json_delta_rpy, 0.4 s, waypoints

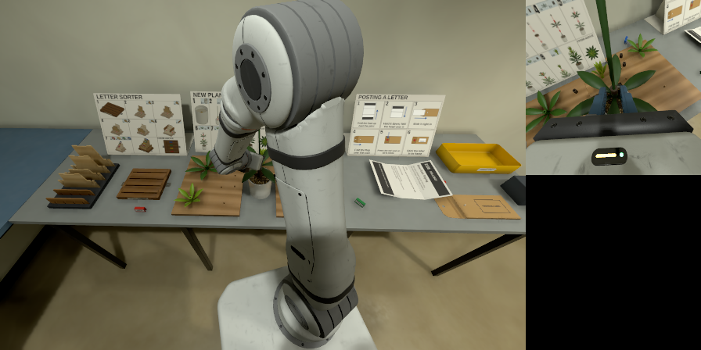R 527 9 214, 57 -50 -65, -66 -75 0, 25. Base. Camera -1 130 739, 63 -17 -75, -26 -97 0

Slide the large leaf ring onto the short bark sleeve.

{"arm": {"position": {"x": 12.8, "y": 86.4, "z": -2.2}, "rotation": {"roll": -0.2, "pitch": -0.5, "yaw": 2.3}}, "base": {"forward": 0.1, "left": 0.0, "turn_left": 0.0}}
